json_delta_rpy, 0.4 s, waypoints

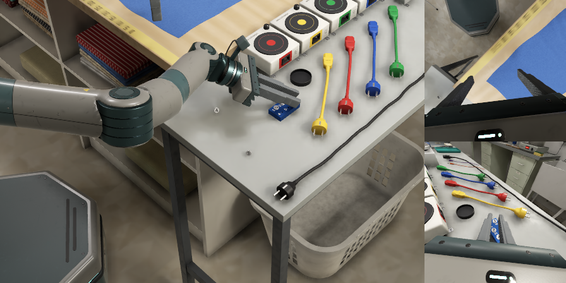R 854 -163 31, 84 -7 -53, -8 -100 0, 18. L 550 162 129, 0 0 -100, 0 100 0, 128. Camera 546 -1374 1235, 6 67 -74, 99 -13 -4

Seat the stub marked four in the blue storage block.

{"right": {"position": {"x": -16.1, "y": 1.1, "z": 18.0}, "rotation": {"roll": 0.1, "pitch": 5.3, "yaw": -7.0}}, "left": {"position": {"x": 0.1, "y": -0.2, "z": -0.1}, "rotation": {"roll": 0.0, "pitch": -0.1, "yaw": 0.0}}}
